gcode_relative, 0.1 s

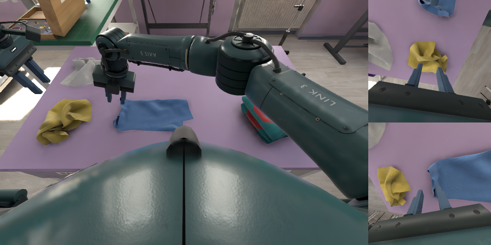R 455 238 907, 0 33 -94, 6 -94 -33, 32. L 430 418 1000, 0 0 -100, -100 0 0, 36. Base. Head 0 57. Camera 99 0 1309, 54 0 -84, 0 -100 0

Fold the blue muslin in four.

T1 G91 G1 X1.2 Y-12.7 Z7.8 A-1.0 B-0.5 C0.8 S32.2
